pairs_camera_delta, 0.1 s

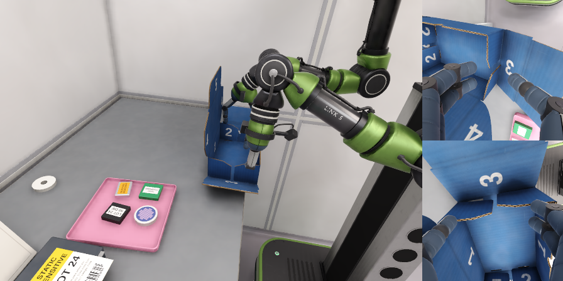R 106 -67 916, -7 84 53, 96 21 -21, 92, tips 0 -55 146, 12 54 146, -12 54 147. L 102 37 659, -6 52 85, -19 83 -52, 39, tips 0 28 145, 12 -28 146, -12 -27 147. Base. Camera 512, 6 -85 -53

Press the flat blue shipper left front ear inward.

R: position x=+2 y=+10 z=+6 rotation rx=-0.2 ry=+0.2 rz=-0.3 grip=-1 thumb thumb_x=+0 thumb_y=+1 thumb_z=+1 index index_x=+0 index_y=+0 index_z=+1 middle middle_x=+0 middle_y=+0 middle_z=+0 | L: position x=-4 y=+14 z=-51 rotation rx=+11.1 ry=+2.7 rz=-2.1 grip=-1 thumb thumb_x=+0 thumb_y=+0 thumb_z=+0 index index_x=+0 index_y=+0 index_z=+0 middle middle_x=+0 middle_y=+0 middle_z=+0 | base forward=+0 left=+0 turn_left=+0.0
